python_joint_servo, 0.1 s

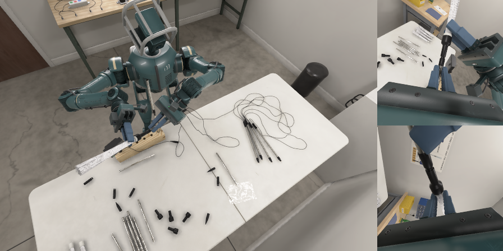R joints 110 43 -76 100 -147 59 -57, 619 -167 1210, 99 11 4, -9 51 85, 16. L joints 118 11 -80 54 -55 64 -3, 564 -81 1166, 28 -79 -55, -84 -48 25, 8. Torso joints 212. Base. Camera 907 -63 1770, -46 17 -87, 27 96 4
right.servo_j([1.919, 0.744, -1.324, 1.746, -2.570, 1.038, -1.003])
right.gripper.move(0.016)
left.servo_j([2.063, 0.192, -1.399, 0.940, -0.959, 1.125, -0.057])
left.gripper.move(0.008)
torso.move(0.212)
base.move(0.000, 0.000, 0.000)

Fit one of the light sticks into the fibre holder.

right.servo_j([1.899, 0.770, -1.336, 1.784, -2.637, 0.973, -0.923])
right.gripper.move(0.000)
left.servo_j([2.064, 0.185, -1.398, 0.933, -0.962, 1.111, -0.055])
left.gripper.move(0.000)
